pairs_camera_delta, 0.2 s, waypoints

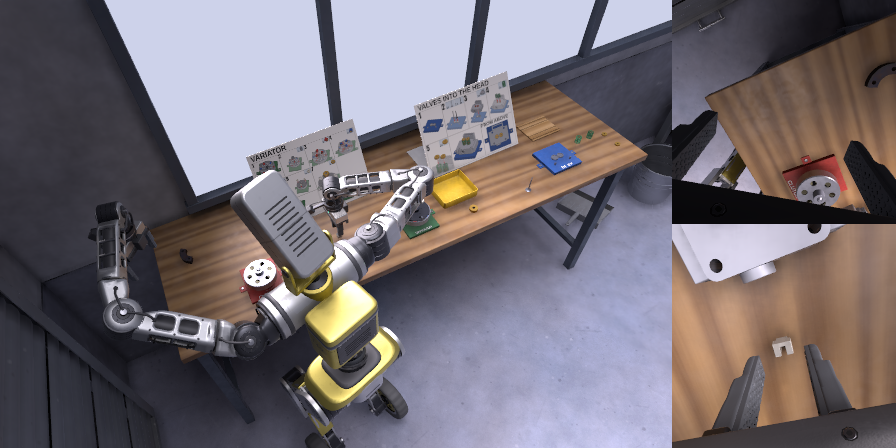R 6 15 1710, 10 64 77, -45 -66 60, 36. L -568 107 1393, 9 64 77, 21 -77 61, 110. Base. Camera 1371, -9 -63 -77

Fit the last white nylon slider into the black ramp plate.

R: position x=+0 y=+1 z=+1 rotation rx=+0.1 ry=-0.1 rz=+0.1 | L: position x=+0 y=+0 z=+0 | base forward=+0 left=+0 turn_left=+0.0
